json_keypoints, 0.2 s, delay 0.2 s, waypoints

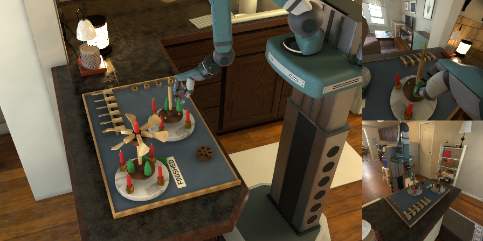R 458 -146 1055, 42 26 -87, 53 -85 0, 2, tips 15 34 124, 16 57 125, 7 44 64. Base. Camera 955 994 2008, -31 -70 -65, -91 41 -1
{"arm": {"points": [407.0, -177.3, 1159.3, 452.3, -136.8, 1055.2, 463.7, -155.2, 1055.3], "thumb": [15.0, 34.0, 123.9], "index": [15.9, 57.0, 125.2], "middle": [6.6, 44.2, 63.6]}, "base": [0.0, 0.0, 0.000]}

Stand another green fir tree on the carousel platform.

{"arm": {"points": [406.1, -178.0, 1151.3, 451.6, -138.1, 1047.2, 462.5, -155.7, 1047.2], "thumb": [16.3, 50.2, 118.3], "index": [18.1, 41.7, 119.3], "middle": [6.5, 44.2, 63.5]}}
